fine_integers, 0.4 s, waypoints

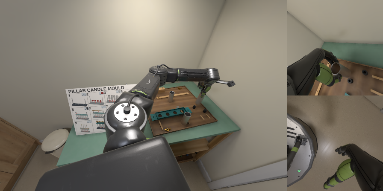R 123 -333 437, -71 23 -67, 61 -28 -74, 96, tips 15 -12 123, 21 106 124, 4 106 125, -13 107 122, -28 104 102. L 616 460 966, 0 -1 -100, -76 -65 1, 33, tips 15 -22 124, 24 -70 125, 6 -69 125, -10 -42 56, -22 -42 51. Base. Head 73 42. Camera 48 81 1426, 22 71 -67, 96 -29 0
12327,-33251,43684,-19924,-13399,6632,9600,1495,-1207,12305,2110,10568,12423,396,10635,12531,-1254,10672,12161,-2814,10438,10221,61580,46005,96557,28461,-13023,125,3309,1534,-2163,12421,2373,-7004,12537,606,-6940,12499,-1010,-4207,5608,-2187,-4199,5067,0,0,0,12726,7303

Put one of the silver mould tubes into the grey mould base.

12295,-33237,43721,-19933,-13403,6632,9600,1492,-1200,12307,2112,10562,12425,393,10631,12533,-1256,10666,12164,-2815,10434,10224,50191,51136,106077,30157,-8588,60,1848,1602,-3856,12025,2264,-6150,12334,593,-6083,12204,-1060,-4163,5677,-2148,-4200,5055,-21,3,0,12721,7302
